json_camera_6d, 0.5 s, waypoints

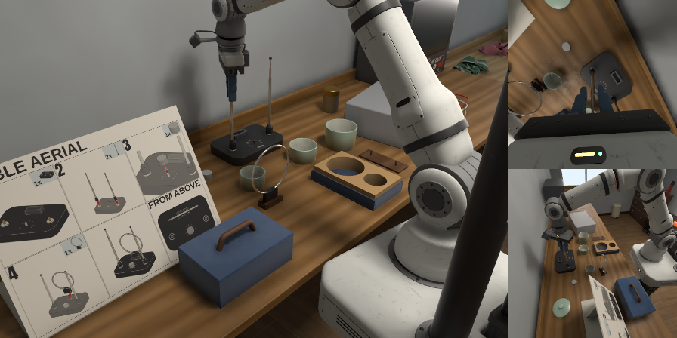R -58 -194 1197, -1 85 52, -21 -51 83, 20. Camera 652, 0 -85 -52
{"arm": {"position": [-0.058, -0.194, 1.197], "rotation": [-0.978, 0.104, -0.181, -0.209, -0.510, 0.835], "gripper": 0.020}}

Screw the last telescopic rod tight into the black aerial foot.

{"arm": {"position": [-0.058, -0.195, 1.196], "rotation": [-0.218, 0.508, -0.833, -0.976, -0.117, 0.185], "gripper": 0.020}}
